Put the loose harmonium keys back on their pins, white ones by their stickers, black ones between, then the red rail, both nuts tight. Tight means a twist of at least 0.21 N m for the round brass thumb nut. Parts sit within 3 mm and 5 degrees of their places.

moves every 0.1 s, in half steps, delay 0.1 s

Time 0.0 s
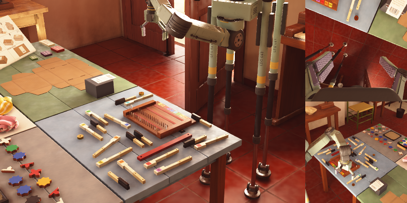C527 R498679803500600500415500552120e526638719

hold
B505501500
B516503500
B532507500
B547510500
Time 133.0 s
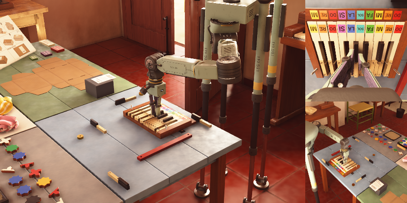C527 R498734701500600500562500422010e571663648

R500504500500500500510
R500500500500500500504
hold
R500500500
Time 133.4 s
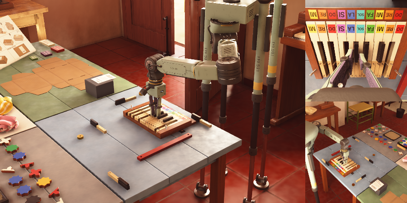C527 R498735701500600500562500422015e571664648

hold
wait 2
R500488500
R498478500
R492472499500504500500
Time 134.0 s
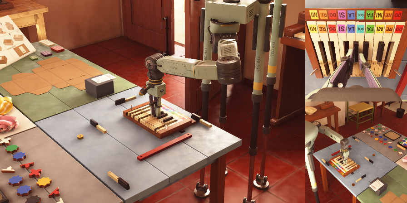C527 R498734701500600500562500422014e571663648

R480476498500514500510
R449486492500532500500
R420496490500550500500
R393500485500568500500
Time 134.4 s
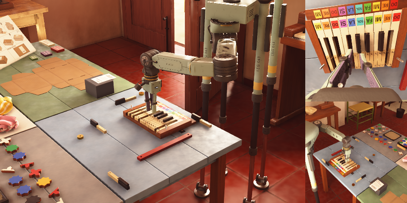C527 R491730700500600500549500413023e567661648

R377500483500578500500
R367500482500584500500
R367500484500584502500
R367500482499586504500
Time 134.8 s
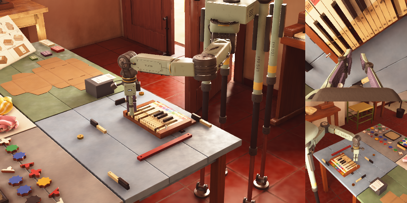C527 R466730696501600501496501400024e548662653

R371500482499584504500
R373502481498582502500
R381502484500576502500
R406506487498560502500
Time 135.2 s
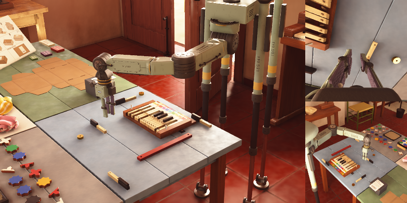C527 R439730693501600500441501420024e527663664

R434510490499542504500
R463512494499524504500
R483510496
R496506499
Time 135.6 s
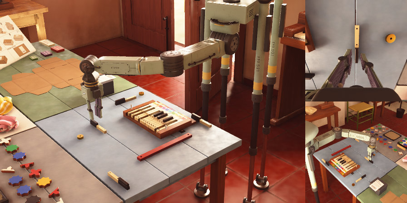C527 R427732691500600500421501438024e516665673

hold
R500502500500500500500
hold
R500500500
